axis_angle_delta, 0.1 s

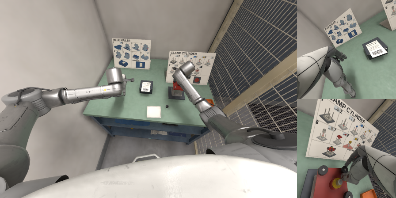R 708 -414 138, 0 0 -100, 70 -72 0, 13, tips 15 30 134, 17 71 135, 7 47 74, -11 44 65. L 643 82 208, 0 0 -100, -100 0 0, 104, tips 9 10 133, 25 -112 135, 6 -113 135, -11 -113 131. Base. Camera 129 -11 756, 57 -9 -82, -16 -99 0

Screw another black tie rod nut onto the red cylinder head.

right position: 0.0 0.0 0.0; rotation: 0.02 0.00 1.00 24.1; gripper: 1.6; thumb: 0.0 -0.2 0.0; index: 0.0 0.2 0.0; middle: 0.0 0.0 0.0; ring: 0.0 0.0 0.0
left position: 0.0 -0.1 0.0
base: 0.0 0.0 0.0
